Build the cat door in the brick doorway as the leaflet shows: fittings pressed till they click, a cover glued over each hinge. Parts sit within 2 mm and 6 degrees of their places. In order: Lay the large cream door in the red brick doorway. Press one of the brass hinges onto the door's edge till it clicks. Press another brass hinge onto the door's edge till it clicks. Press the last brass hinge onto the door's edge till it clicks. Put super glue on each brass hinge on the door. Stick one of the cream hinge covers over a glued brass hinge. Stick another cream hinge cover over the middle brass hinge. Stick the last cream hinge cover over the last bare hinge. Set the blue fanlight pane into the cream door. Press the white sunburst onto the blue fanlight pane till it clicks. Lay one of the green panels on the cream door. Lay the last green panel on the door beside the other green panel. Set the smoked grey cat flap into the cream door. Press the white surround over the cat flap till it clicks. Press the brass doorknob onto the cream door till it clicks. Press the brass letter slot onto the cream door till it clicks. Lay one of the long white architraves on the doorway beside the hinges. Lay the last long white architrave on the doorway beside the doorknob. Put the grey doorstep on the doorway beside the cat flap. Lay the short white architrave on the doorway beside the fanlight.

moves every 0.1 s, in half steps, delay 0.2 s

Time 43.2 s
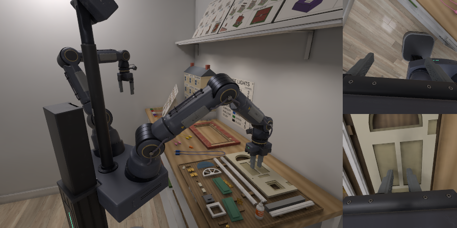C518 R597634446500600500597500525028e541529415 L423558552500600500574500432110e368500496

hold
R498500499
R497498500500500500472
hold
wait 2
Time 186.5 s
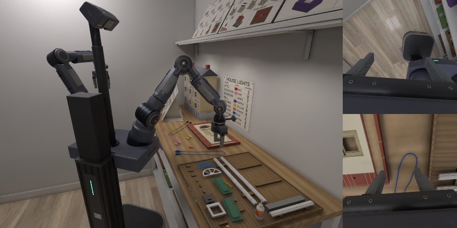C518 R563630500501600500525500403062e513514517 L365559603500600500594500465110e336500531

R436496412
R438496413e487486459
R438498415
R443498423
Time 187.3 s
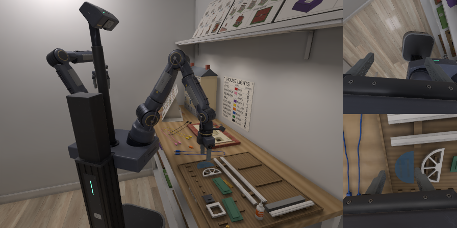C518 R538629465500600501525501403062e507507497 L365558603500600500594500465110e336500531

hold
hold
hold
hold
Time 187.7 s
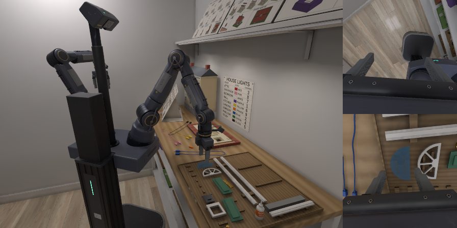C518 R536630463500600500525500403062e507507496 L365558603500600500594500465110e336500531

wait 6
R500508500
R500516500
R500526500
R502532500
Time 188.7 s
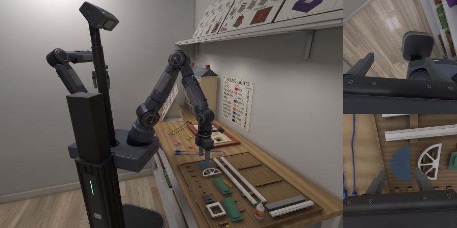C518 R536631463500600500525500403062e509508497 L365558603500600500594500465110e336500531

R502530500498498500500
R500522500
R498512500
R498504498
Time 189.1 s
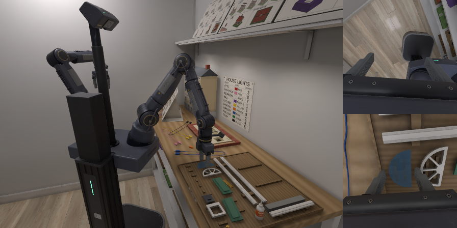C518 R537638463500600500526500403062e515512497 L365558603500600500594500465110e336500531

hold
R500500500
R500500500500500500460
R500500500500500500460
R498498500500500500460
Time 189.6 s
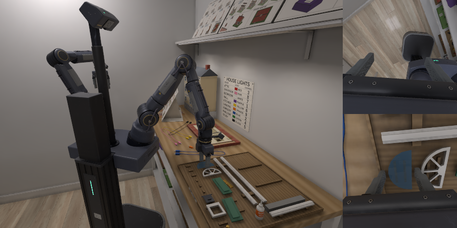C518 R537639463500600499526500403062e516513497 L365558603500600500594500465110e336500531

hold
R498498498502500500460
R500500498502500500490
R500500500500500500490
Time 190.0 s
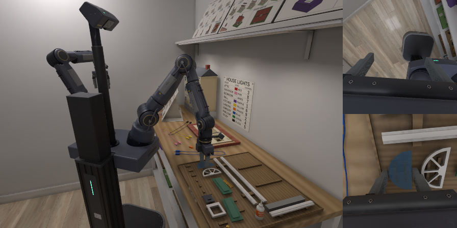C518 R537639463500600499526500403050e515513497 L365558603500600500594500465110e336500531

R500500500500500500490
hold
hold
hold
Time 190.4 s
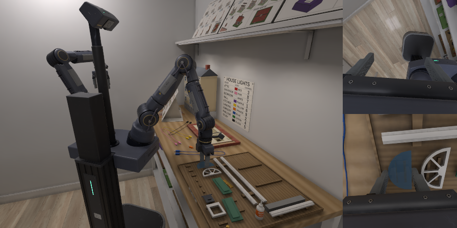C518 R537639463500600500526500403049e516513497 L365558603500600500594500465110e336500531

hold
R498490500
R498480500
R498470498
R498464502
R502474518
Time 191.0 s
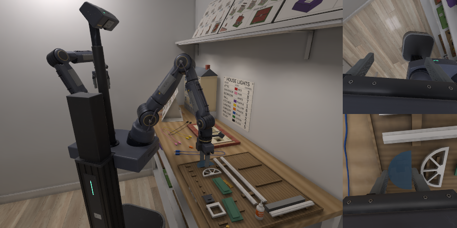C518 R537637463500600500526500403049e514511497 L365558603500600500594500465110e336500531

R505486536
R510496563
R516498589e485492536
R517500601
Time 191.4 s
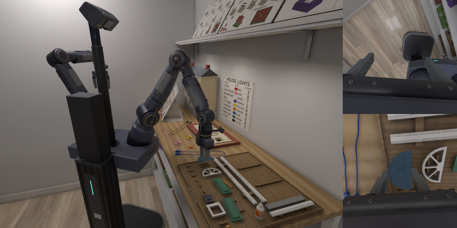C518 R537631467500600500526500403049e508507498 L365558603500600500594500465110e336500531

R516498605
R516498607
R518498607
R518500605
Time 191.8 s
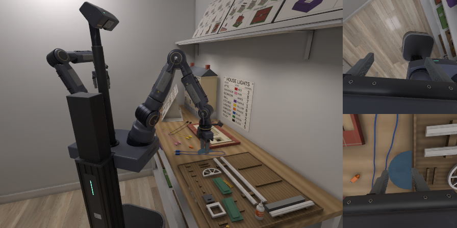C518 R542631491500600500526500403049e504506510 L365558603500600500594500465110e336500531

R518500607e491512566
R516500607
R516498607
R518498607
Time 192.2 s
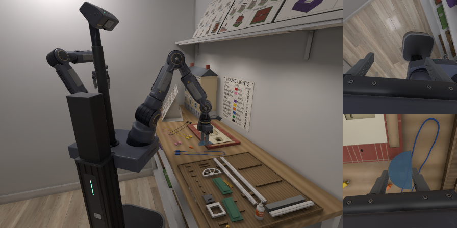C518 R546631512500600500526500403049e502508520 L365558603500600500594500465110e336500531

R518498603
R518498603
R518498603502502500500
R518500607e488536560
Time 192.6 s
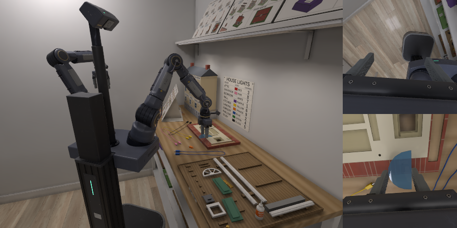C518 R550631539499600500526500403049e499513537 L365559603500600500594500465110e336500531

R516500605
R518498603
R518498603
R518502603
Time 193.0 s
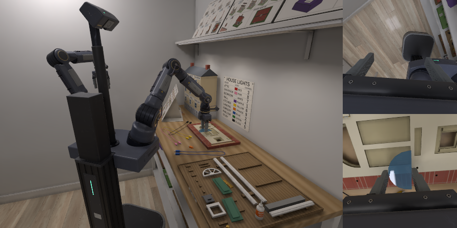C518 R554631560499600500525500403049e497520547 L365559603500600500594500465110e335500531

R517506599
R515514579
R509520555
R506518527
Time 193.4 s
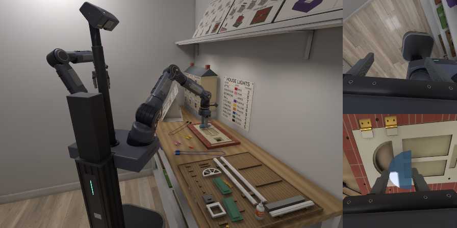C518 R558632583499600500525500403049e498530556 L365559603500600500594500465110e335500531

R501514506
hold
R500500498
hold
